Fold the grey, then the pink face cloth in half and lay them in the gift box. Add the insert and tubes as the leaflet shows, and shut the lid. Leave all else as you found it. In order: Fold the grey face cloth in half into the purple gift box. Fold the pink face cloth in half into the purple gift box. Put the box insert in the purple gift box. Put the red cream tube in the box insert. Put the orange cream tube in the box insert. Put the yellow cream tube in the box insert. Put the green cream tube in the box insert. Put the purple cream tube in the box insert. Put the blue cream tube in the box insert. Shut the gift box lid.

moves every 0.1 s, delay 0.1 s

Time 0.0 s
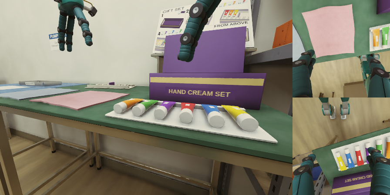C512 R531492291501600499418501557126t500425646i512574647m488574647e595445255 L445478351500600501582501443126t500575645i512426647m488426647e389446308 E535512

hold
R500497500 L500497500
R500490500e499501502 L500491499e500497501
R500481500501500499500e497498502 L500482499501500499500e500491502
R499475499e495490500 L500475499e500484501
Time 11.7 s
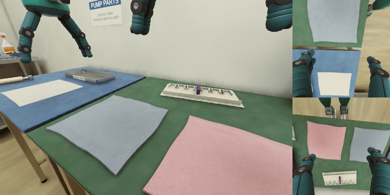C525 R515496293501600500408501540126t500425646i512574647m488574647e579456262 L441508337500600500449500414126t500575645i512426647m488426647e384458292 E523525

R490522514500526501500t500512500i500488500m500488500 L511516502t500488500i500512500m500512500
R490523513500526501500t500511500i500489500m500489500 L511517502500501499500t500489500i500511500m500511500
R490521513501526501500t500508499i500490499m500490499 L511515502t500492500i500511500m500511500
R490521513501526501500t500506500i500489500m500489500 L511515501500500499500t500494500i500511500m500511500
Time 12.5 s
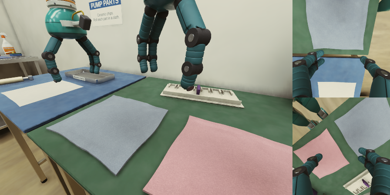C525 R506515304499600500462500593085t500445646i512547647m488547647e570463266 L450521339502600499449500414086t500555646i512452647m488452647e389465297 E523525

R492520511501526501500t500508500i500495500m500495500 L508516501t500492500i500504500m500504500
R492520510500526501500t500509500i500496500m500496500e491508503 L507516501500500499500t500491500i500504500m500504500
R492519510500526502500t500509500e490507502 L505517501t500491500
R493518510500526501500t500503499i500494499m500494499e490514502 L505517500t500500499i500504500m500504500
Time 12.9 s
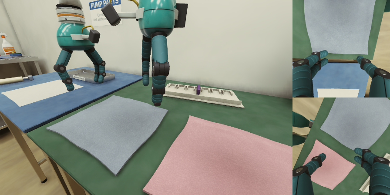C525 R503523309498600501501499600068t500455646i512540647m488540647e566467268 L453528340502600499449500414069t500545646i512459647m488459647e391469299 E523525

R493518509500526501500t500499500i500499500m500499500 L505515500500500499500t500491499i500511499m500511499
R493520508500525502500t500503500i500498500m500498500 L504514500t500499500i500501500m500501500
R494517508501523501500t500503500i500502500m500502500 L504509501t500488499i500506499m500506499
R495517508500520501500 L503508501t500501500i500495500m500495500
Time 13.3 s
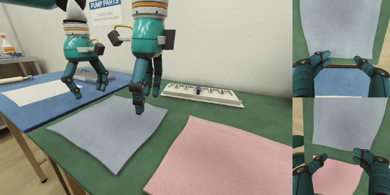C525 R500531313497600502538500593063t500458646i512538647m488538647e562473268 L455535340503600498449500414057t500540646i512465647m488465647e392472300 E523525

R494515507500511501500 L502507500t500501500
R496512505 L501506500
R497508503 L501504500
R498505503500500500500 L501503500
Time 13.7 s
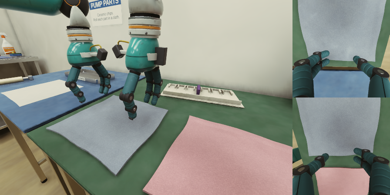C525 R498537315497600502551500586062t500460645i512539646m488539646e559477269 L456538340503600498449500414061t500539645i512462646m488462646e393473300 E523525

R499503502
hold
hold
hold
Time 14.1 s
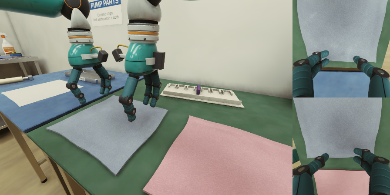C525 R497538316496600502551500586062t500460645i512539646m488539646e558477269 L456538340503600499449500414061t500540645i512461646m488461646e393473300 E523525

R500514499 L499514499
R500527499500499500500 L499527498500499500500
R500528499 L499528498
R500519500 L500519499
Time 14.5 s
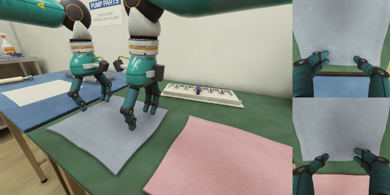C525 R497547315496600502550500587062t500460645i512539646m488539646e557482268 L456547339503600498450500414061t500540645i512461646m488461646e393477300 E523525

R500514500 L500513499
R500511500 L500511499
R500507500 L500509499
hold
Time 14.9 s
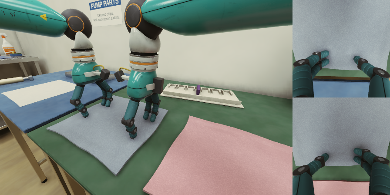C525 R497551316496600502550500587062t500460645i512539646m488540646e557485268 L456550340503600500450501414061t500540645i512462646m488462646e393479300 E523525

Lm500499501
Rm500499501
Rt500502501i500497501m500497501 Lm500500501
Rt500507499i500495500m500495500 L500507499t500494500i500504500m500504501
Rt500515498i500489499m500489499 Lt500487498i500509499m500509499
Rt500524494i500481496m500481497 L500506499t500477496i500517498m500517498
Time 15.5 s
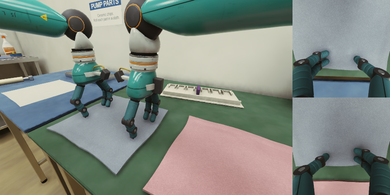C525 R497551316497600503550500587057t500464645i512538646m488539646e557484268 L456549340503600500450501414060t500540645i512463646m488462646e393479301 E523525

Rt500528492i500476495m500476496 L500505499t500470492i500523496m500523496
Rt500522493i500479496m500475496 L499504498t500473492i500523495m500524496
Rt500510498i500488498m500479497 L498502496t500484495i500518496m500522496
Rt500500503i500496501m500486499 Lt500496501i500510499m500514499
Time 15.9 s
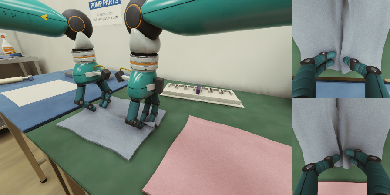C525 R497551316497600503550499587010t500491638i512515642m488522644e557484268 L456550340503600499450501414009t500509638i512485642m488482643e393479300 E523525

Rt500496504i500500502m500493500 Lt500503504i500502502m500505501
Rt500495504i500501502m500497501 L499501500499500500500t500505504m500501502
Rt500494503i500503502m500499501 Lt500507504i500497502m500498502
Rt500489503i500508502m500504501 Lt500512504i500491503m500492503
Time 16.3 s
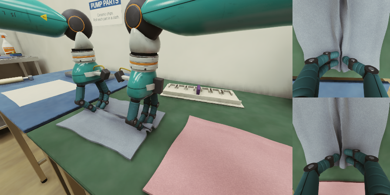C525 R497551316497600503550499587013t500487642i512515644m488519645e557484268 L456550339504600499450501414009t500513642i512487644m488486644e393479300 E523525

Rt500487503i500511502m500507502 Lt500514504i500488503m500488503
Rt500488503i500510502m500507502 Lt500513502i500488502m500487502
Rt500489502i500509502m500508502 Lt500511502i500489502m500487503
Rt500490502i500507502m500508502 Lt500510501i500490501m500488502
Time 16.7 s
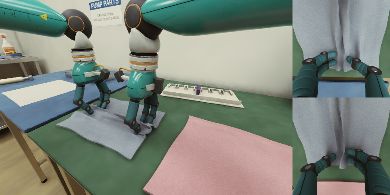C525 R497551316496600502550500587028t500478644i512523646m488521645e557484268 L456549339504600499450501414029t500524644i512478646m488479645e393479300 E523525

Rt500490502i500507501m500509502 Lt500508501i500491501m500488502
Rt500496502i500503501m500504502 Lt500504501i500496501m500494502
Rt500503500i500498500m500499501 Lt500495500i500504500m500502501
Rt500508498i500493499m500495499 Lt500486497i500511498m500509499
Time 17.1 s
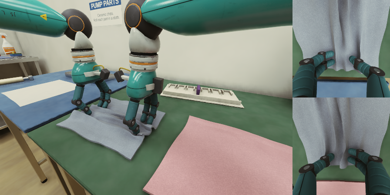C525 R497551315496600502550500587032t500475645i512525646m488523646e557484268 L456549339504600499450501414035t500528645i512475646m488477646e393479300 E523525

Rt500512496i500490498m500492498 Lt500477493i500517496m500515496
Rt500514496i500489497m500490498 Lt500476490i500519494m500518494
Rt500513495i500488496m500488497 Lt500485494i500514496m500516495
Rt500508498i500492498m500490498 Lt500496500i500506499m500508499
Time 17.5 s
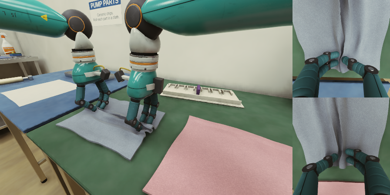C525 R497551316496600502550500587012t500488641i512515644m488518645e557484268 L456550339504600499450501414003t500508639i512489643m488488643e393479300 E523525

Rt500508498i500492498m500489497 Lt500499502i500503501m500505500
Rt500504500i500495500m500491498 Lt500501502i500501501m500504500
Rt500509497i500491498m500487496 Lt500498500i500504500m500506499
Lt500498500i500503499
Rt500515493i500487495m500482493 L499503499t500493498i500507498m500510498
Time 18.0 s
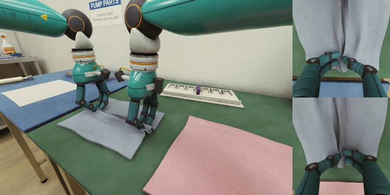C525 R497551316496600503550500587005t500491641i512511644m488515645e557484268 L456550340504600499450501414004t500510642i512489645m488488645e393479300 E523525

Ri500487495m500483494 Lt500492497i500508497m500510497
Rt500514493i500485494m500483493 Lt500485493i500513495m500516494
Rt500515492 Lt500483492i500515494m500518493
Rm500483493 Lt500482490i500515493m500519492
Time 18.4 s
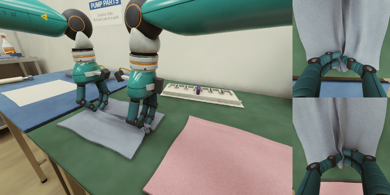C525 R497551316496600502550500587000t500493641i512511644m488511645e557484268 L456549340504600499450501414001t500508642i512491644m488489645e393479300 E523525

R501504498 Lt500482490i500515493
Ri500484494 Li500516493m500519492
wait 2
Rt500516492m500483492 Lt500482489m500519491
R500500499i500484493 L498501498
R499493499 L499497497
R499484499m500482492e500488502 L500488498
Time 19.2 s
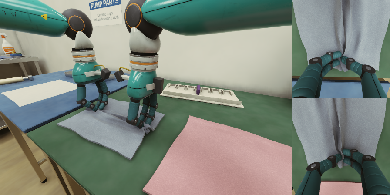C525 R497550316496600502550500587000t500494641i512511645m488511645e557484268 L456549339504600499450501414000t500507642i512493644m488490645e393478300 E523525

R499475500t500516491i500483493e501482502 L501477499
R499477500 L501478500
R500489500t500517491 L500489499t500481490
Ri500483492
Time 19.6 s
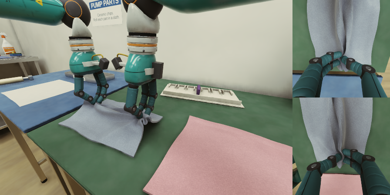C525 R496541316496600502550500587000t500493641i512510645m488510645e557478269 L456541339504600499450501414000t500507642i512493644m488491645e392475300 E523525

Rm500482492
Lt500481489i500515492m500519491
Rt500518490 Li500516492
Ri500482492m500482491
hold
R500493500 L500492500
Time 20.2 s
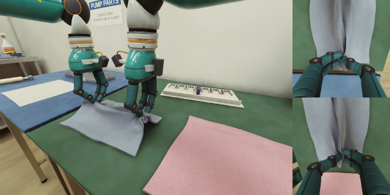C525 R497541316497600502550500587000t500493642i512510645m488510646e557478269 L456541339504600498450500414000t500507643i512493644m488491645e392475300 E523525

R500475500 L500474501
R501461499 L501459500
R502457498 L503455498
R507459498500499500500 L506457495500499501500
